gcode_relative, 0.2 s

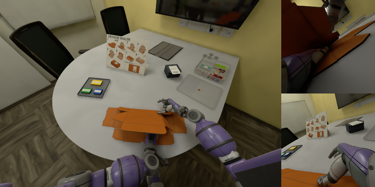R 440 -168 802, 15 78 -61, 98 -19 -1, 47, tips 22 6 125, 15 92 125, 6 43 75, -10 40 66. L 315 -108 693, 46 -12 -88, -86 17 -47, 29, tips 54 -104 74, 27 -143 97, 5 -153 102, -17 -145 97. Base. Head -6 52. Camera 135 -7 1361, 61 -7 -79, -11 -99 0

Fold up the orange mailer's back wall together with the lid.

T1 G91 G1 X36.6 Y-12.2 Z14.3 A-0.4 B0.0 C0.0 S57.9
T1 M100 (thumb) -3.6 -1.7 -0.5
T2 G91 G1 X0.0 Y0.0 Z0.0 A0.0 B0.0 C0.0 S28.5
